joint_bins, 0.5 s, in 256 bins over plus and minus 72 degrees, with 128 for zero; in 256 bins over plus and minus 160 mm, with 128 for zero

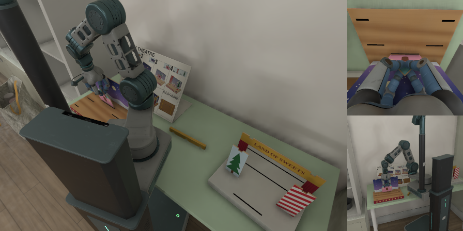R joints -21 -60 12 123 13 46 45, 321 355 137, 15 -6 -99, 89 45 11, 6, tips 0 -11 157, 11 0 157, 0 14 156, -14 0 157. Torso joints 572. Base. Camera -351 -286 809, 67 23 -71, 33 -94 0

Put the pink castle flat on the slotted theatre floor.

128 128 130 129 127 125 129 0 128 128 128 128 127 128 128 128 128 128 127 128 128 128 128 128
